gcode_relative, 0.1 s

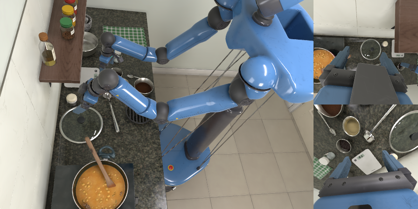R 611 -216 1069, 0 0 -100, 45 89 0, 94. L 722 151 1287, 52 -12 -85, -15 -99 4, 94. Camera 616 732 2202, -20 -52 -83, -98 9 18

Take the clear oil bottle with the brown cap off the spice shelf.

T1 G91 G1 X-2.0 Y0.0 Z-2.0 A0.0 B0.0 C-4.2 S94.0
T2 G91 G1 X6.4 Y-14.6 Z16.2 A-0.6 B-3.9 C-1.0 S94.0
